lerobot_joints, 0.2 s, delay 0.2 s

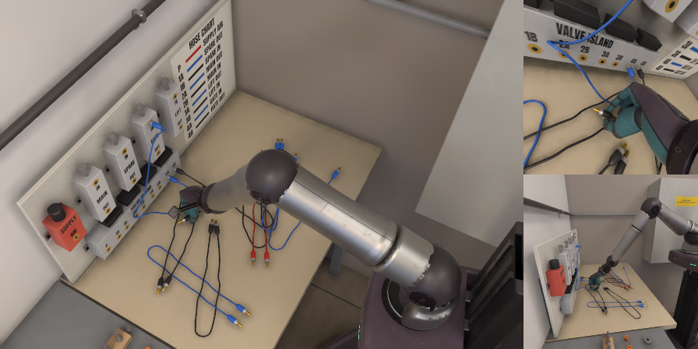R joints 8 66 -14 83 17 -4 22, 655 -199 14, 12 12 -99, 70 -72 -1, 6, tips 14 32 124, 15 63 125, 6 43 71, -10 40 65, -22 40 57. Torso joints 791. Base. Camera 244 508 1280, 16 -57 -80, -96 -27 0
{"j1.pos": 7.8, "j2.pos": 66.2, "j3.pos": -14.4, "j4.pos": 82.9, "j5.pos": 17.1, "j6.pos": -4.0, "j7.pos": 22.3, "grip.pos": 6, "thumb_x.pos": 13.8, "thumb_y.pos": 32.0, "thumb_z.pos": 123.5, "index_x.pos": 15.3, "index_y.pos": 62.7, "index_z.pos": 124.9, "middle_x.pos": 6.3, "middle_y.pos": 43.4, "middle_z.pos": 70.6, "ring_x.pos": -9.6, "ring_y.pos": 40.0, "ring_z.pos": 65.2, "little_x.pos": -21.6, "little_y.pos": 39.8, "little_z.pos": 57.4, "t1.pos": 790.6, "forward.pos": 0.0, "left.pos": 0.0, "turn_left.pos": 0.0}

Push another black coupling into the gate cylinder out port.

{"j1.pos": 8.2, "j2.pos": 66.8, "j3.pos": -13.2, "j4.pos": 82.5, "j5.pos": 16.4, "j6.pos": -4.7, "j7.pos": 21.9, "grip.pos": 0, "thumb_x.pos": 15.9, "thumb_y.pos": 38.0, "thumb_z.pos": 122.9, "index_x.pos": 16.2, "index_y.pos": 56.7, "index_z.pos": 123.3, "middle_x.pos": 6.3, "middle_y.pos": 43.6, "middle_z.pos": 70.5, "ring_x.pos": -9.6, "ring_y.pos": 40.0, "ring_z.pos": 63.8, "little_x.pos": -20.5, "little_y.pos": 39.6, "little_z.pos": 56.5, "t1.pos": 790.4, "forward.pos": 0.0, "left.pos": 0.0, "turn_left.pos": 0.0}
